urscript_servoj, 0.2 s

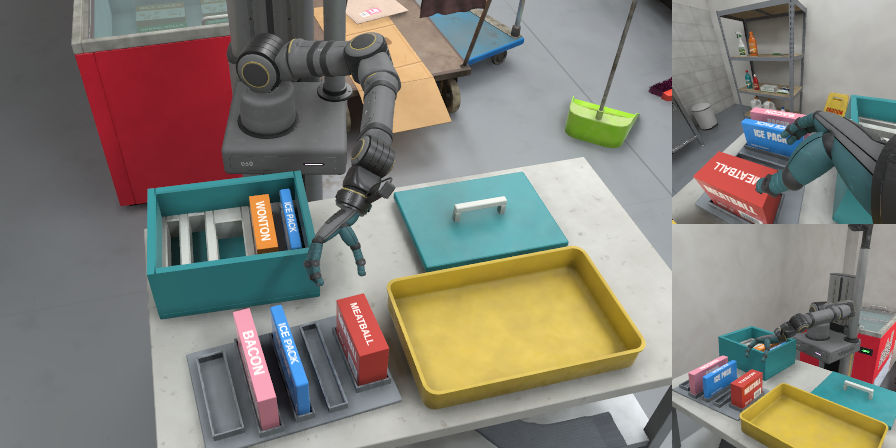R joints 105 -73 96 82 40 36 100, 641 179 161, 69 22 -69, 31 -95 0, 62, tips 13 2 105, 17 76 105, 3 76 106. Torso joints 516. Base. Camera 1433 187 1072, -71 -1 -71, -1 100 0
servoj([1.8356, -1.2786, 1.6763, 1.4287, 0.6940, 0.6369, 1.7523])
rq_move(59)
set_thumb([0.013, 0.002, 0.105])
set_index([0.017, 0.076, 0.105])
set_middle([0.003, 0.076, 0.106])
set_torso([0.516])
set_base([0.000, 0.000, 0.0000])

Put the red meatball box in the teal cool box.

servoj([1.9535, -1.3064, 1.7436, 1.2208, 0.6024, 0.6793, 1.8793])
set_index([0.017, 0.077, 0.105])
set_base([0.000, 0.000, -0.0001])
